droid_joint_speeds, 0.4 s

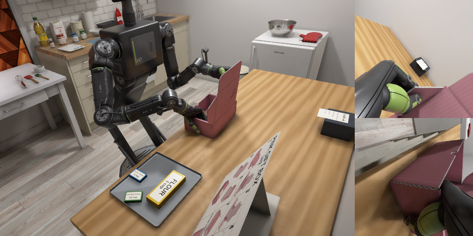R joints 35 32 -43 102 56 -65 -73, 512 -100 859, 61 -4 -79, -18 96 -19, 3, tips 17 31 124, 21 51 122, 6 48 126, -12 44 120, -27 49 109. L joints 7 1 -14 123 -22 -54 105, 546 144 1026, 83 -53 -19, -53 -85 5, 0, tips 15 -38 124, 21 -50 125, 3 -51 125, -13 -51 122, -28 -51 109. Torso joints 434. Base. Camera 1023 -829 1519, -55 62 -55, 78 63 -7

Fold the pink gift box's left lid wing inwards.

[0.00, 0.00, 0.00, 0.00, 0.00, 0.00, 0.00, 1.00, 0.000, 0.000, 0.000, 0.000, 0.000, 0.000, 0.000, 0.000, 0.000, 0.000, 0.000, 0.000, 0.000, 0.000, 0.000, 0.15, -0.20, -0.51, -0.23, -1.23, -0.58, 0.73, 1.00, 0.000, 0.000, 0.000, 0.000, 0.000, 0.000, 0.000, 0.000, 0.000, 0.000, 0.000, 0.000, 0.000, 0.000, 0.000, -0.001, 0.000, 0.000, 0.000]
